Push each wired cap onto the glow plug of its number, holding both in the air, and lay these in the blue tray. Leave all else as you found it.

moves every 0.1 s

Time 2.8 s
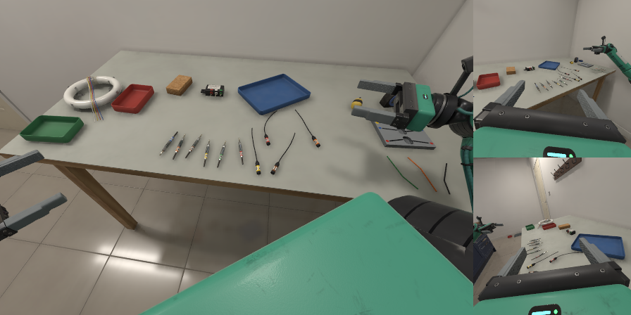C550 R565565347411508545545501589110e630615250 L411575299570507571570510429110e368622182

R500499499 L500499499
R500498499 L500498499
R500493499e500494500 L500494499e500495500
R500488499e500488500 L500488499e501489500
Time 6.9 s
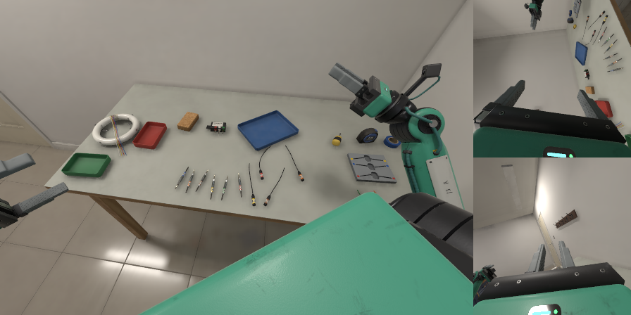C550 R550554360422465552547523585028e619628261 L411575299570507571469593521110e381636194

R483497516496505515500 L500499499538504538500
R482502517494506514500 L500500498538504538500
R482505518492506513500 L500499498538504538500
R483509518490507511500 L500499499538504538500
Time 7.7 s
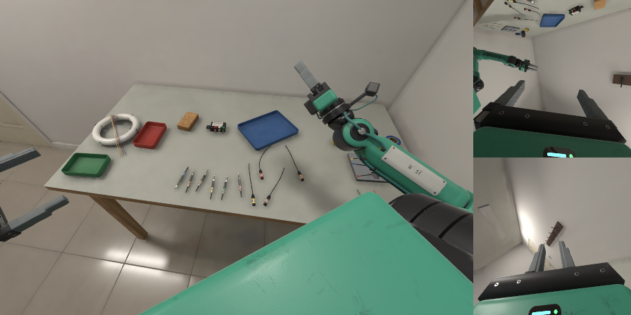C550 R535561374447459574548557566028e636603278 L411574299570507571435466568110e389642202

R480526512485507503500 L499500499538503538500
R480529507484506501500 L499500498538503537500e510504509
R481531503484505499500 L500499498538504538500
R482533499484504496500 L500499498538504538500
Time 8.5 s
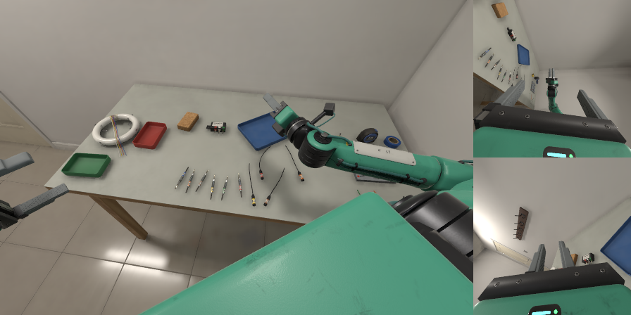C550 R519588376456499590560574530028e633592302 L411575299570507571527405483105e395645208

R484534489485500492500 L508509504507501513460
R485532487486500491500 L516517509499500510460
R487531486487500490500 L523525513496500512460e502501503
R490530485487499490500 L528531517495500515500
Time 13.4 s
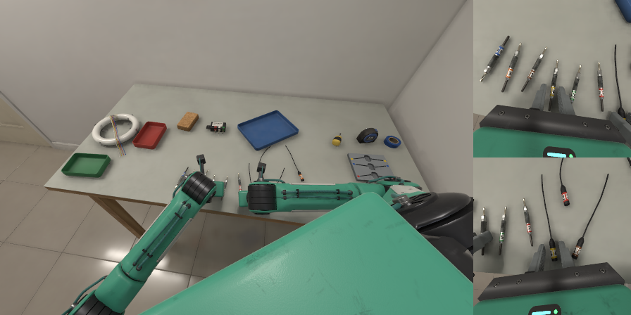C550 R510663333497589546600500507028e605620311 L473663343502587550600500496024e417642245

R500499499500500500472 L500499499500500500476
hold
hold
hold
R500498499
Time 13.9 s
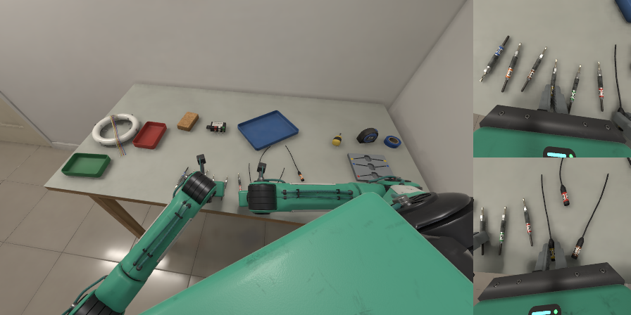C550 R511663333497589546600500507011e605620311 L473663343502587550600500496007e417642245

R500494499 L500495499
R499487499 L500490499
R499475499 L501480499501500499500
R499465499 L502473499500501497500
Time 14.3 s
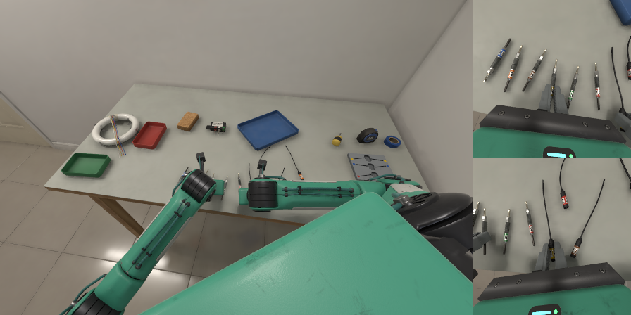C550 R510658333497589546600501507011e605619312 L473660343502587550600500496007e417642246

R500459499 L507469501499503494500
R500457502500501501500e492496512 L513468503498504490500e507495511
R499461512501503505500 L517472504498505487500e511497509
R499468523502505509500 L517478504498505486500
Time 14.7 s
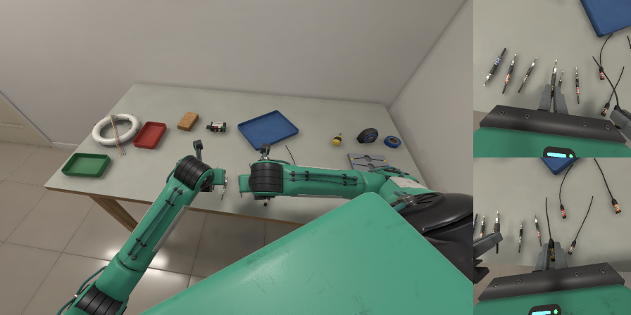C550 R511641335495589546600503505011e603617317 L478648344516587547599487491007e419640251

R499478533503507513500 L518482505498505486500
R500488538503509515500 L518485504498505486500
R500493539503509516500 L518486504498506486500
R499493540503509516500 L518486504498506485500
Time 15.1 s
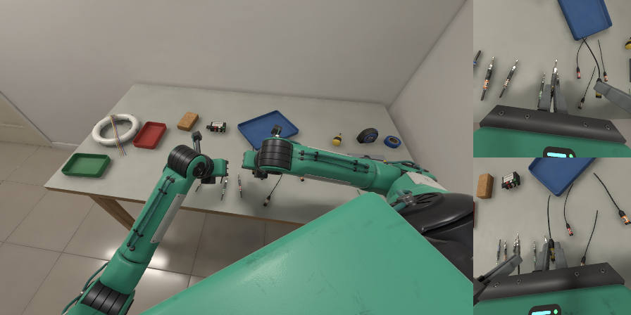C550 R510635349485585550598521495011e609611316 L485642346534584543594470485007e423639253

R499494540503508516500 L517485504498505485500
R499494540503508516500e510498492 L517485504498505486500e514500504
R500494539503509516500 L518485504498505486500e514499505
R500494538503509516500 L518485504498505486500e505496507
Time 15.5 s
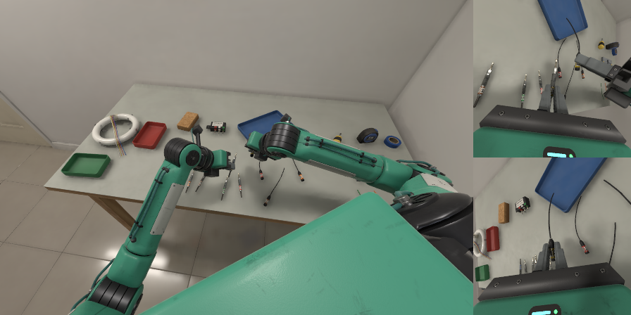C550 R510633368471578556588545483011e614609313 L493636349556575536583448479007e427639255

R499494537503509516500 L517485505498505486500e497492511
R497494530503508514500 L515487507498505487500e500493511
R496496513502505509500 L511491507499503492500
R496497497502502504500 L507495507500501496500
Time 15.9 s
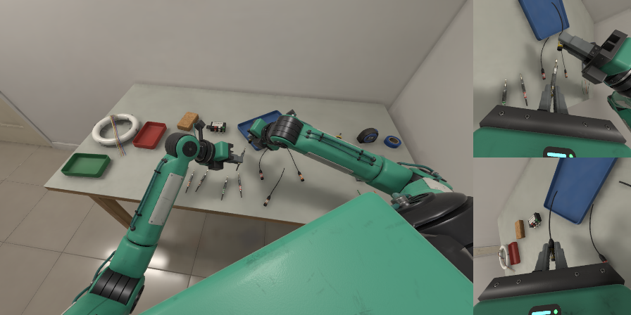C550 R509631380463570561575561476011e614611311 L500631352570565530571434476007e428636258

R497498491
R498499494
R499499498500500500500 L499499499
R499500499
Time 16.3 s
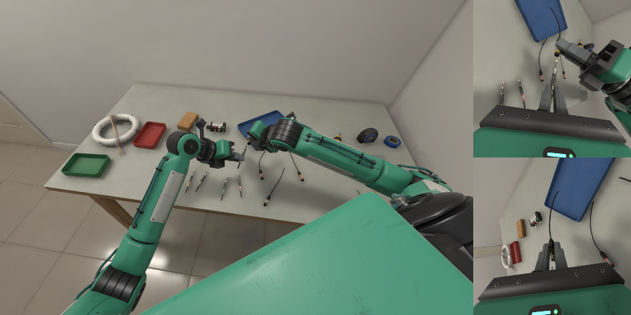C550 R509631378462569562575562476011e614612310 L501631353571564530571434476007e428636259

hold
hold
hold
R499498498
R498497498
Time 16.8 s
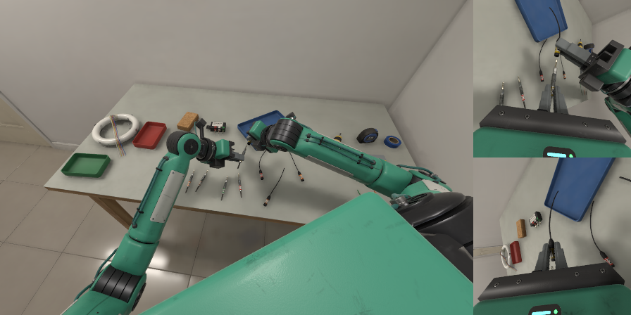C550 R508631378462569562575562476011e614612310 L501631353570564530571434476007e428636259

R497496497
R497496496501500500500
R497496496
R497498495
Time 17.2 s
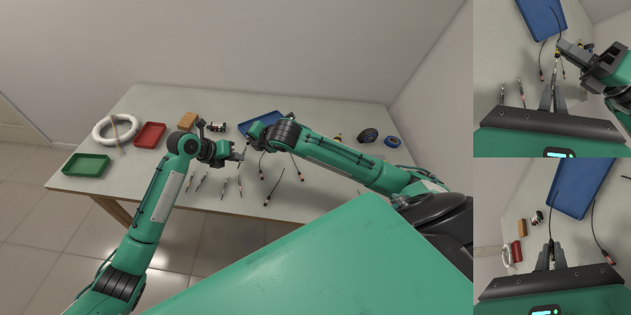C550 R507630377462568563575562477011e613613311 L501631353570564530571434476007e428636259

R497498494
R497499492
R497499491
R497499490
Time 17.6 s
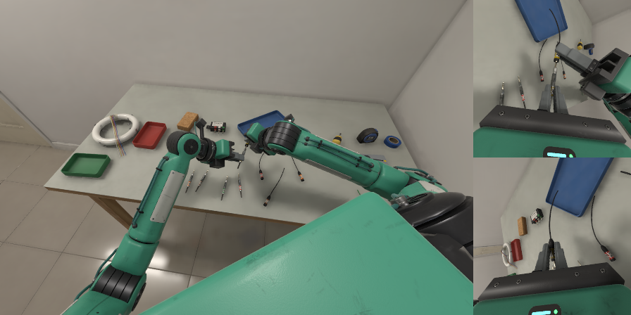C550 R506630374462568563575562477011e612614310 L501631353570564530571434476007e428636259

R497499490
R497499490
R496499489500499500500
R496499488
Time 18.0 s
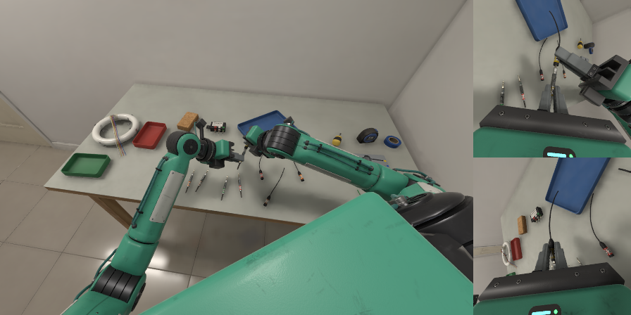C550 R506630372463568563575562477011e612614310 L501631353571564529571434476007e428636259

R495499488
R495499488
R496499489
hold
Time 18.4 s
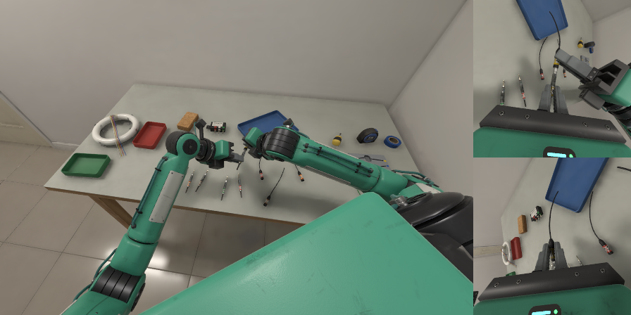C550 R505630370463568564575562477011e612615309 L500631352571565529571434476007e428636259

hold
R497499495
R499499499
R500499501
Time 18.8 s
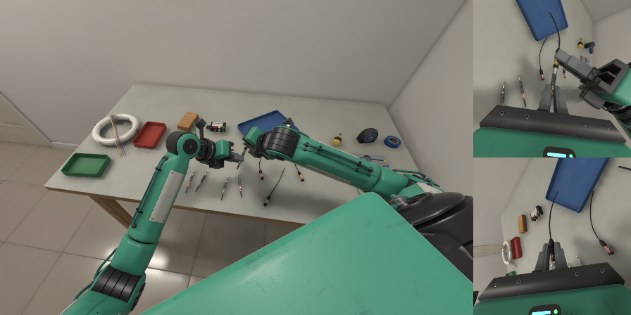C550 R505630371462568563575562477011e612615309 L501631353571565529571434476007e428636259

R500499501
R500499500
hold
hold
L500498499500500500517
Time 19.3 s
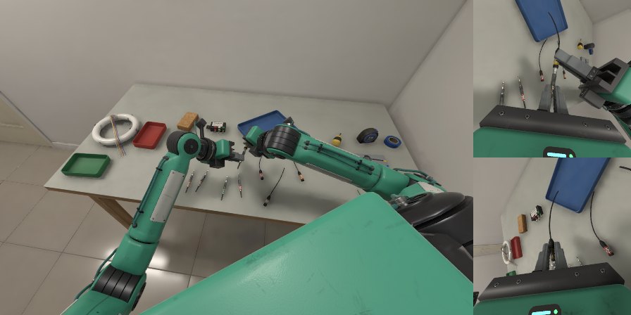C550 R505630371462568563575562478011e612614310 L501631353570564530571434476007e428636259

hold
hold
hold
L498499498
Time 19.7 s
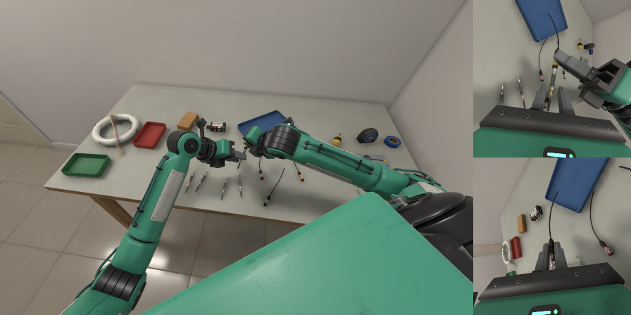C550 R505630371462568562575562477011e612614310 L501630353570564530571434476024e428636260

L496497497
R501498502500501499500 L493493496
R503499508498503498500 L489489494
R507500518496506496500 L483488493501500502500
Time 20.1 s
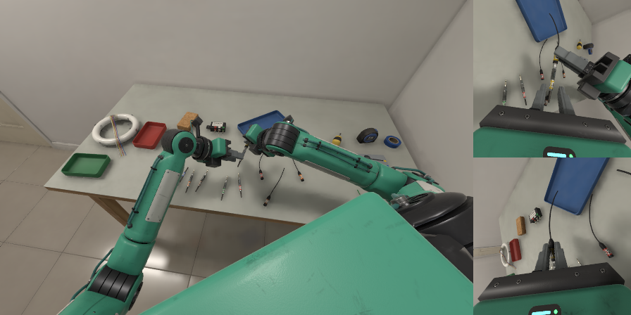C550 R506630374465570562575560474011e611614311 L497628352570565530571434476024e426636259

R511500529494509493500 L477491492502501504500
R514500537493512491500 L474497493503501507500
R516500541492513490500e472501525 L476504495504500510500e484498498
R518500543491514490500 L479509496504500512500e486498498
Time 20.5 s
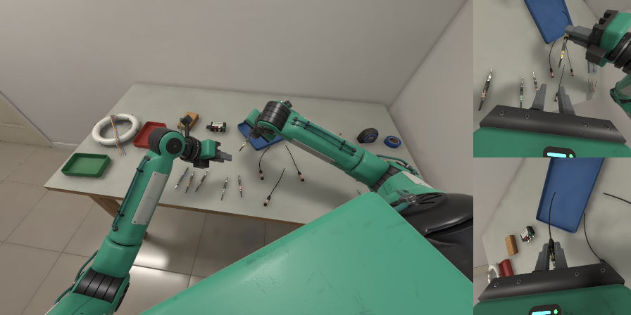C550 R512631390485580558576547455011e603614319 L488627350563571533578444473024e419635258

R518500543491514490500 L481513497504501512500e486498498
R518499542492514490500 L481514498504501512500
R517499541492514490500 L481513498504500512500
R518499542492514490500 L481512498504500512500
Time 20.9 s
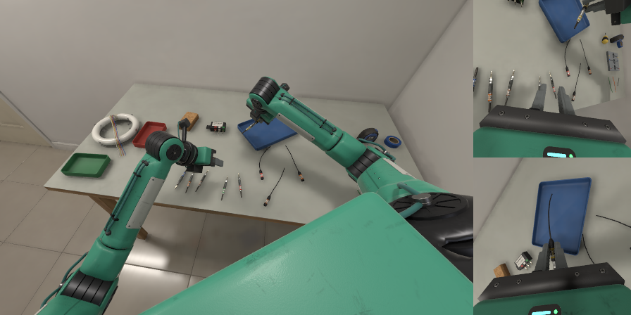C550 R520631408508587548571529435011e591611330 L480633349550579537586460470024e413634257

R516499541492514490500 L481513498504500512500
R517499542492514490500 L481513498504501512500e476490500
R516499542491514490500 L480513498504501512500e473488500
R515504539492513490500 L480513498504500512500e479491499
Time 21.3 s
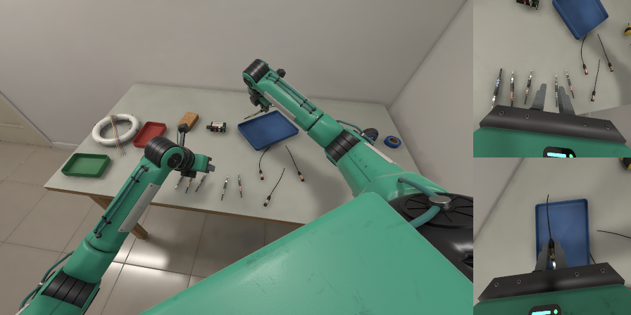C550 R527632426529590532559510420011e576605341 L472639349536584541592477467024e404631256

R514513536493512491500 L481513497504500512500e482493498
R511525526496509493500 L482513498504500511500e478489500
R507535515498505496500 L481514498504501512500e478488500
R503541505 L484516498504501510500e486494497
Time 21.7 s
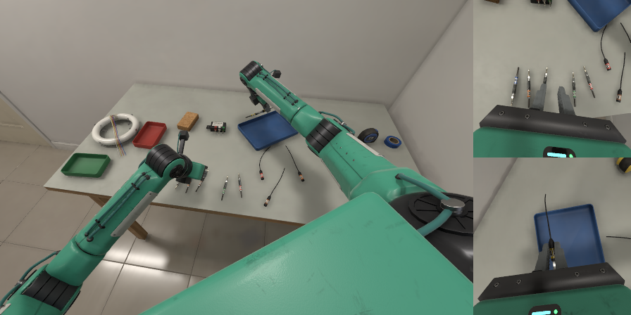C550 R531643436540589522550499413011e562600346 L464646348521586546594495466024e396627255

R501542500 L490517498503500507500
R500538498 L494516498
R499530498 L497511498
R499520499 L498505499
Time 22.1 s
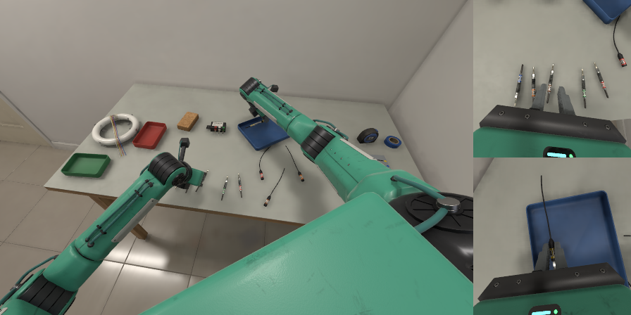C550 R531658436540589523550500413011e559604344 L462652348517586547594500466024e394628253

R499514498500500500500 L500502499
R500507498
hold
hold
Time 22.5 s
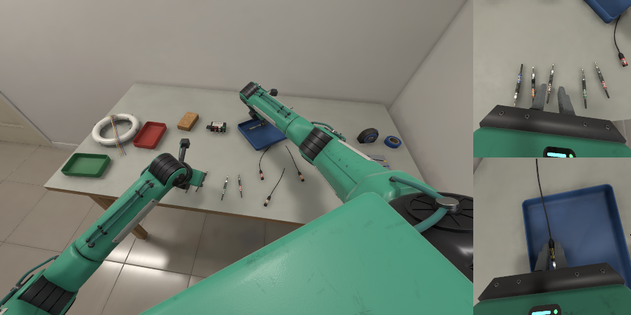C550 R531662436540589523550500413011e558605343 L462652348517586547594500466024e394628253

hold
hold
hold
R500497499
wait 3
R500498498500500500510 L500503500
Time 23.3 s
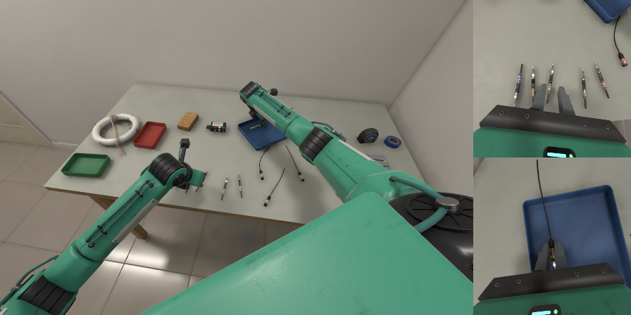C550 R531661436540589523550500413011e558605344 L462652348517586547594500466024e394628253

R500497498500500500509 L500508501e496495503
R499493498 L500515502500499500500e493492505
R499485498 L499519504
R498472498 L499519502500499500500
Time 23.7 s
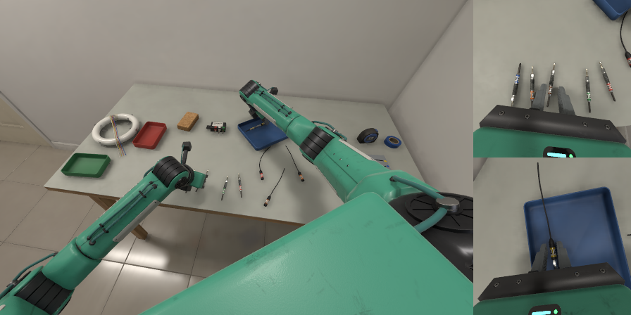C550 R531659436540589523550500413020e559605344 L462658350517586547594500467024e393626254

R498461495500500500508 L499514500
R497457483500498500500 L500510499
R497462470500496500500 L500508499
R497477458500494499500 L500504499
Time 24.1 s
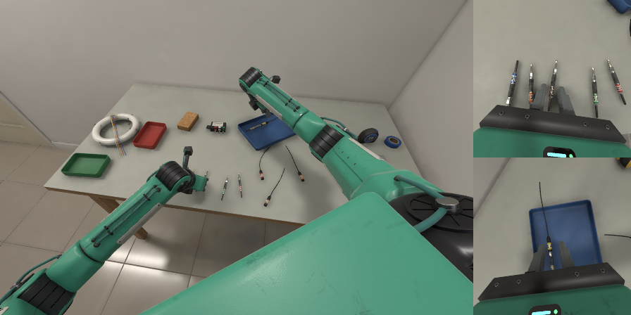C550 R530643430539589525553500415028e567604343 L462663350517586547594500467024e394628253

R497492450500493499500 L500500499500500500476
R496501446499493500500
R496502445499493500500 L500498499
R496502445499493500500 L499494499
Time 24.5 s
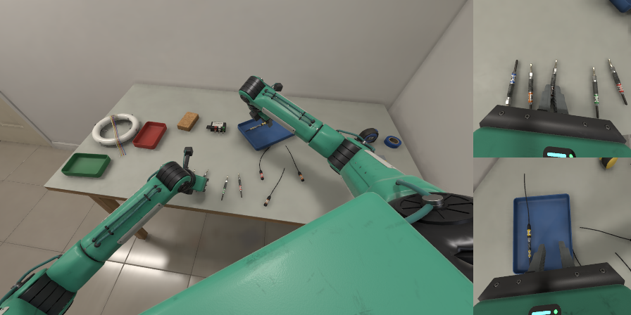C550 R528641409536589529561501421028e580610336 L462664350517587547594500467007e393628253

R497503444499493499500 L500486499
R496503445499493499500 L502475499500500499500
R496503444499492500500 L506466499499501497500
R496503445500492500500e521503485 L514462500496502492500e504492514
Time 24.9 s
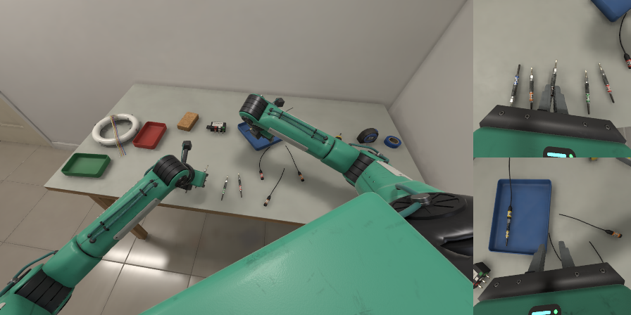C550 R527642387533589532569500428028e590614328 L463655350518586547594498467007e392625256

R496503445500493500500e523491493 L521462501494502488500e510494516
R496503445499493500500e523480501 L527467501493502486500e514496516
R496503445499493500500e520476505 L528473502493503485500e516497515
R496503444499492500500e515476507 L529475502492503484500
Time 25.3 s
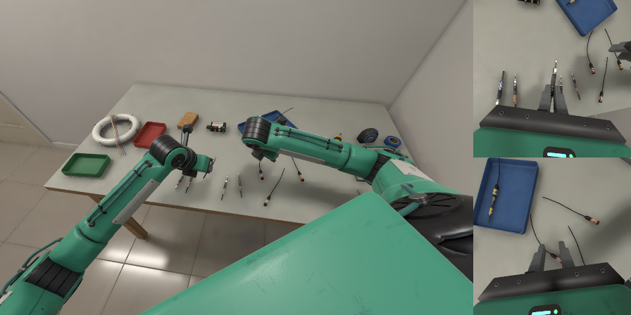C550 R526644365529588536577501436028e600608327 L473641352536585537591477465007e397623262

R496503445499493500500e509482506 L529475501492503484500
R496503445499493500500e504488505 L529475501492502484500
R496504445499493500500e499498502 L530475501492503484500
R497507450499493500500 L529475501492503484500
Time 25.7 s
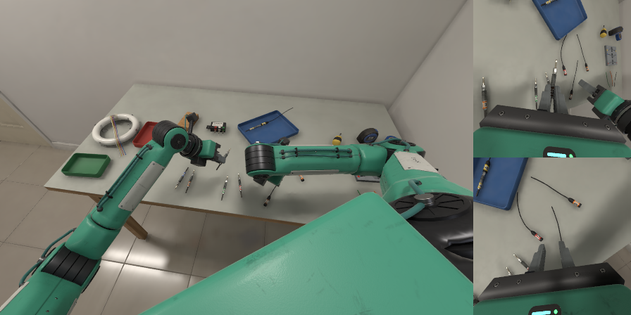C550 R524645342525588539583501445028e603602329 L486631353557578526581453466007e405623267

R497511459499494500500 L527476501493502485500
R498514475 L521481501495502488500
R498514489 L514487500497501492500
R499509497 L506493500498500496500
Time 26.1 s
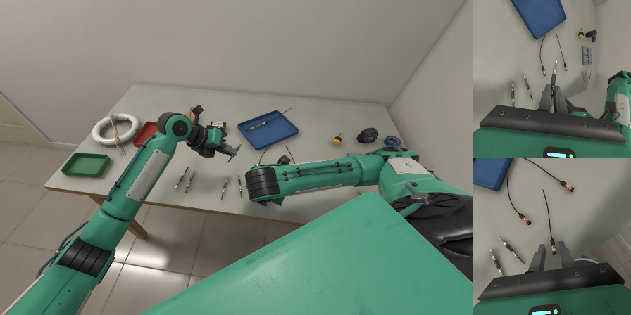C550 R524650331523589540586500449028e602607326 L495623354570569518571437468007e412622271

L502497499499500498500
hold
hold
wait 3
R499500499
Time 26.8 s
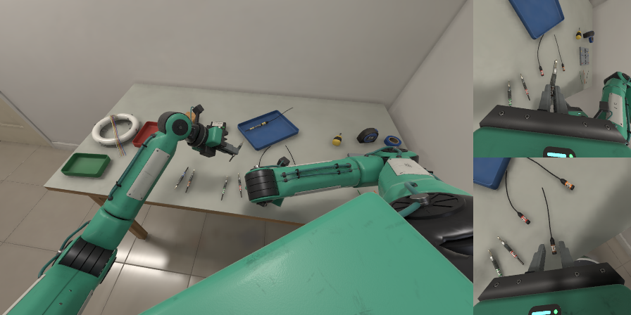C550 R524651331523589540586500449028e602607326 L496623354571568517570435469007e412622271

hold
hold
hold
R500503500 L501500499
R500508501500499500500 L503502499
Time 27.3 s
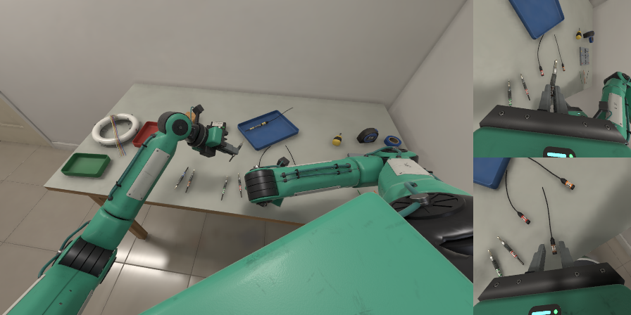C550 R523652331523589540586500449028e602607326 L496623354571568517570435469007e412622271

R501516502 L507505500
R501520502500499499500 L510508502
R501519502 L510508505
R500514501501499500500 L509506506
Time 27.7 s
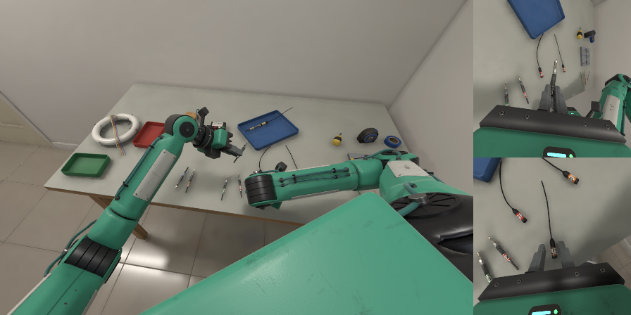C550 R524659333523589540587499451028e603608325 L499626355571568517570435469007e415623271

R500510500 L506502506
R500507498 L504500504
R500504498
hold
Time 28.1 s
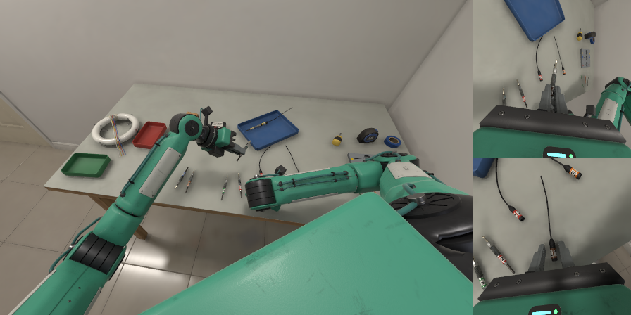C550 R524663333523588541587500451028e603609324 L501627357571568517570435469007e417622273

R499499499
R499499499499500500472
hold
hold
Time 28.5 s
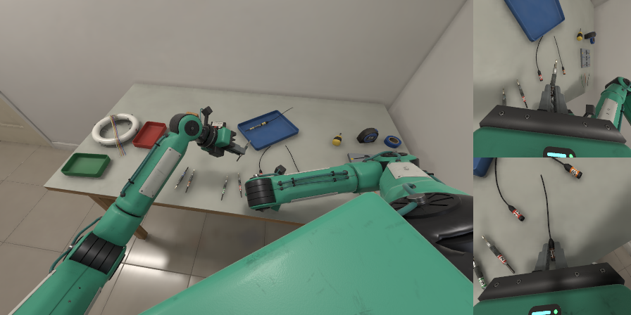C550 R524663333523589540587499451011e603609324 L501627357571568517570435469007e417622273

hold
R500498499
R500493499
R500484499
R500472499
